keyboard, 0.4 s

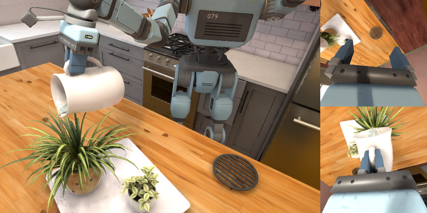R -198 229 492, -19 96 -19, -68 0 73, 12. L 268 41 806, 0 100 0, 100 0 1, 94. Camera 684, 4 56 83, 100 -7 0

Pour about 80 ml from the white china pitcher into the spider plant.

R> d23 r10 w22 k6 j7 x12
